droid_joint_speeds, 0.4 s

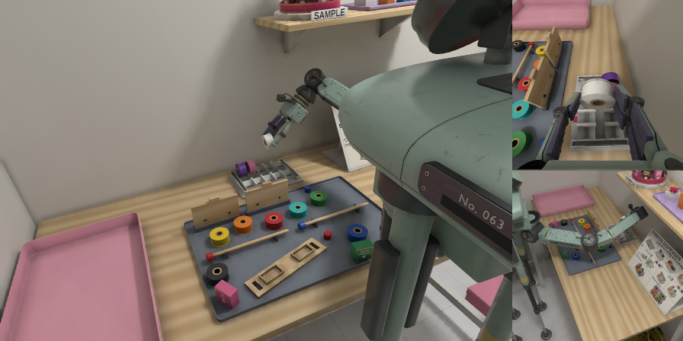R joints 38 87 -70 57 -59 91 -69, 863 48 164, -5 72 -70, 100 6 -1, 54. Torso joints 618. Base. Camera -148 392 668, 83 -23 -51, -30 -95 -7

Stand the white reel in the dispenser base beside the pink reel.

[-0.45, -0.11, 0.08, -0.87, 0.10, 0.12, -0.53, 0.63, 0.000, 0.000, 0.000, 0.000]
